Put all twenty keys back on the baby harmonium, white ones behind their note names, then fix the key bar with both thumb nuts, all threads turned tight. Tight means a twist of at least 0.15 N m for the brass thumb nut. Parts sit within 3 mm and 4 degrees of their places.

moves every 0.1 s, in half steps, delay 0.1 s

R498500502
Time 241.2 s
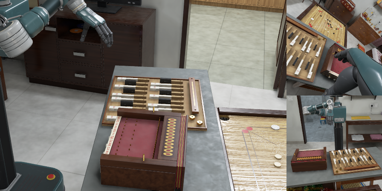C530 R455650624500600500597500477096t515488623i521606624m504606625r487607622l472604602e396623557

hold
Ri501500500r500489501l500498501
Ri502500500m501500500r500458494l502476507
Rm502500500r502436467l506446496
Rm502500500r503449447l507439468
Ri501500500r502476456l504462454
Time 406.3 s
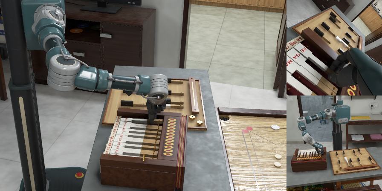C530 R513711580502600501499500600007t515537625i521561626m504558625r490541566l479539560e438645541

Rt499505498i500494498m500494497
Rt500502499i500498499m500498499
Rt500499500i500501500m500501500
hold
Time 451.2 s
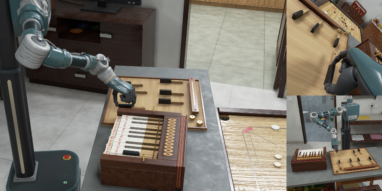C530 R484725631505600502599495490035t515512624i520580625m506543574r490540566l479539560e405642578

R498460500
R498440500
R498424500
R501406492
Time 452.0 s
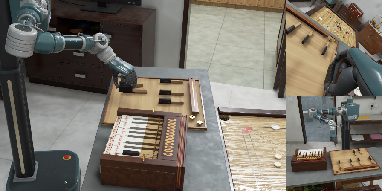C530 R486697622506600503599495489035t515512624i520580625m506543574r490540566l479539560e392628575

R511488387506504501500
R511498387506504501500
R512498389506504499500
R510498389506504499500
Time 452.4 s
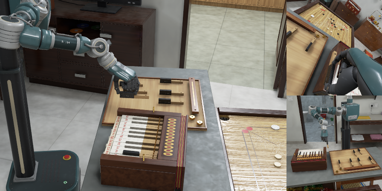C530 R489695598505600508599496485035t515512624i520580625m506543574r490540566l479539560e385623576

R509498387506506499500
R510500389504504499500
R510500389504504499500
R510498391506504501500
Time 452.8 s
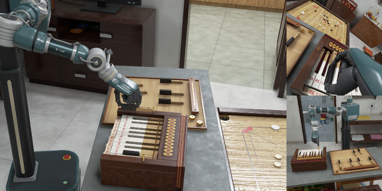C530 R492695574506599512598496482035t515512624i520580625m506543574r490540566l479539560e386624576

R510500391506504501500
R511508397506504499500
R508520403504504499500
R505532424502504500500
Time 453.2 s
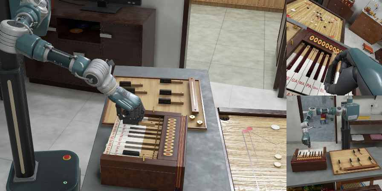C530 R495697550506598517598497478035t515512624i520580625m506543574r490540566l479539560e394631576

R503540447502502500500
R500538465
R500528478
R498514490
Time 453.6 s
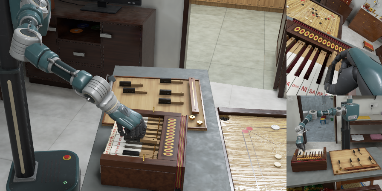C530 R496705539507598519597498477035t515512624i520580625m506543574r490540566l479539560e402637577

hold
R496498503
hold
hold
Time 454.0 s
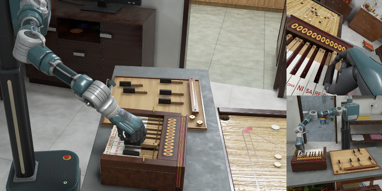C530 R496706538506598518597498477035t515512624i520580625m506543574r490540566l479539560e402637577

hold
R498498502
R500498502
R500498502
R500502502
R498504502
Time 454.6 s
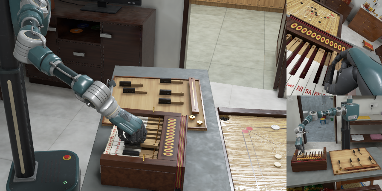C530 R497706538507598518597498477035t515512624i520580625m506543574r490540566l479539560e403638577

R498504502
R498502502
hold
R496500503
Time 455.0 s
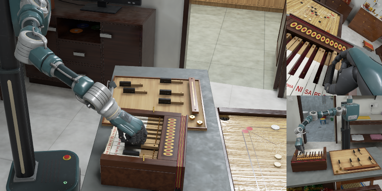C530 R497708538506598518597498477035t515512624i520580625m506543574r490540566l479539560e404639577

hold
hold
hold
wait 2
R497496505
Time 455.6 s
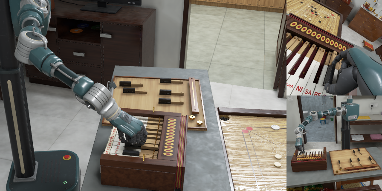C530 R497708538507598518597498477035t515512624i520580625m506543574r490540566l479539560e404639577

hold
hold
hold
R495500505501502496500
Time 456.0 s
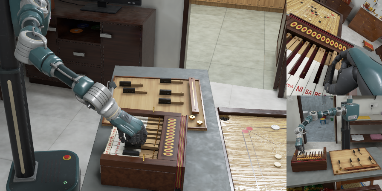C530 R497708538507598518597498477035t515512624i520580625m506543574r490540566l479539560e404638577

R495502507503502491500
R496502503503498491500
R496500499499494496500
R498498498500492498500
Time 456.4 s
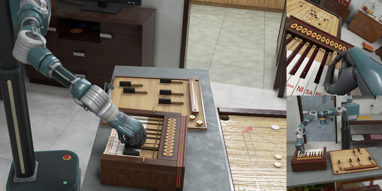C530 R497709538511597520597494478035t515512624i520580625m506543574r490540566l479539560e403638577

R498498500500492500500
R496498503500496500500
R496498503500502498500
R497498507500508498500
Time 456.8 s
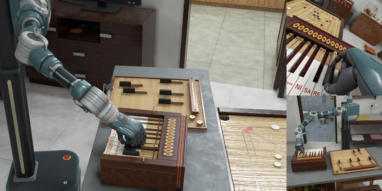C530 R497709537511597520598493481035t516512624i520580625m506543574r490540566l479539560e404639577

R498496511500510500500
R497498509500508498500
hold
R496498501500496498500
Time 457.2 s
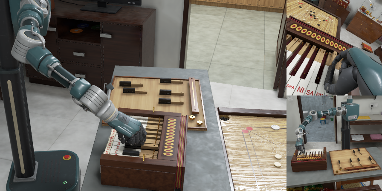C530 R497709538513597519597492475035t515512624i520580625m506543574r490540566l479539560e402637577

R496500499500490498500
R497500496500492498500
R498500500500494498500
R497500505495496495500
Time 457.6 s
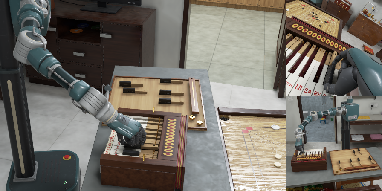C530 R497709537513597520598491481035t516512624i520580625m506543574r490540566l479539560e403639577

R495500507491500495500
R496502511484504503500
R500502514481508509500
R502502514484506513500
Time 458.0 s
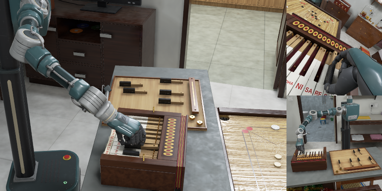C530 R497710539512599510597490479035t516512624i520580625m506543574r490540566l479539560e400636576

R502502510488504512500
R501502504493502509500
R498502502499500506500
hold
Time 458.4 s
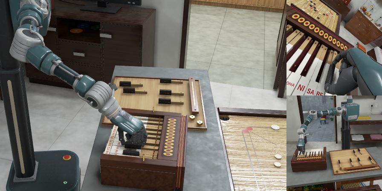C530 R497711539505600505597496478035t515512624i520580625m506543574r490540566l479539560e401637576

hold
hold
Rt501506500i501499500
Rt500499500i500499500
R497494505i500501500
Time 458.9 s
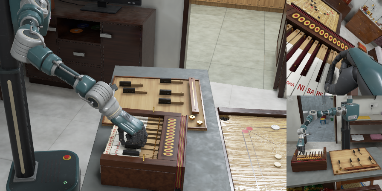C530 R497711539505600505598496478035t515512624i520581625m506543574r490540566l479539560e401637576

R499490504t500498500
R498480502t500498500i500501500
R499468506t500497500i500502500
R506454523t500493500i499508500
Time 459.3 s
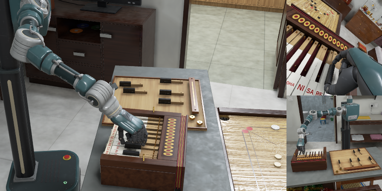C530 R497709539505600505598496478038t515510624i520582625m506543574r490540566l479539560e400636576

R514446546i497508500
R524452571498498500500i496506500
R531466590
R535482600498496498500
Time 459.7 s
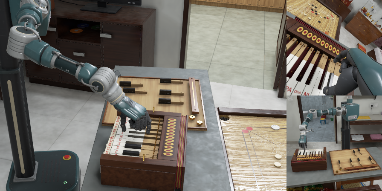C530 R501699550505600504598496479049t515503624i517590625m506543574r490540566l479539560e397633576

R535492602i499500500
R536498604500496498500
R536500604498496500500
R536500604498496500500
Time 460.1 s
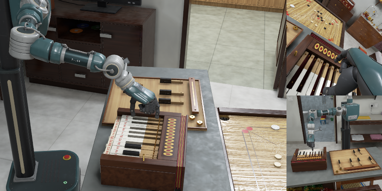C530 R509698571506600503598495482049t515503624i515591625m506543574r490540566l479539560e401635576

R536498604
R534498604500496498500e542522509
R534498604498496498500e549520514
R535498602
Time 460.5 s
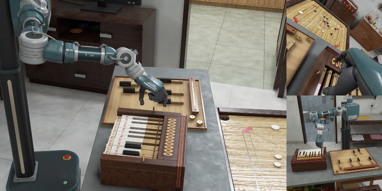C530 R516698593506600502599494485049t515503624i515591625m506543574r490540566l479539560e410640579

R536500604498496500500
R536502604
R533508600498496500500
R529530590
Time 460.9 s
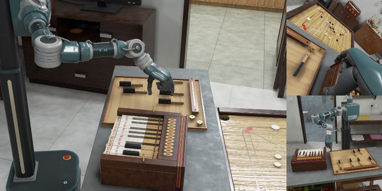C530 R524698615506600501599495487049t515503624i515591625m506543574r490540566l479539560e422646584

R525554577498498498500
R515576550e533530525
R504586524
R499580506
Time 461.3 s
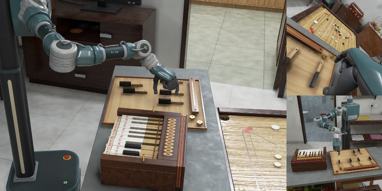C530 R529711628506600499599494488049t515503624i515591625m506543574r490540566l479539560e430653590

R496570503
R498552502
R498536502
R496518503
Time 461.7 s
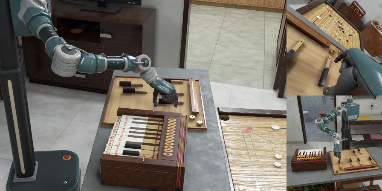C530 R529725629506600500599494488049t515503624i515591625m506543574r490540566l479539560e431658592

R496506501
hold
hold
hold
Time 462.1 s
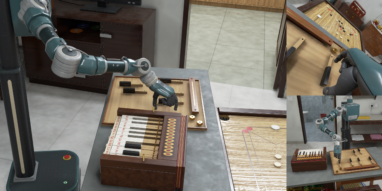C530 R529726629506600500599494488049t515503624i515591625m506543574r490540566l479539560e431658592

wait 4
R500510500502498500500
R500520500504498499500
R498524500
R498522500
R498514502
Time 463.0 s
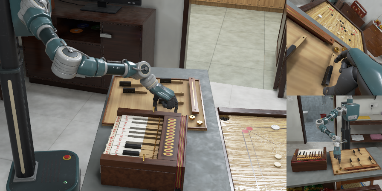C530 R530730628506600502599494489049t515503624i515591625m506543574r490540566l479539560e431660593

R498508502
hold
hold
hold
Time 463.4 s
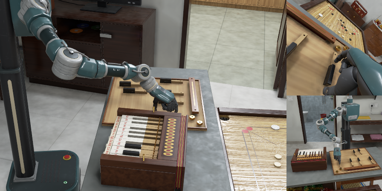C530 R530732628506600502599494489049t515503624i515591625m506543574r490540566l479539560e431661593

Rt502514500i506488500
hold
Ri504489500
Rt500507500i501494500
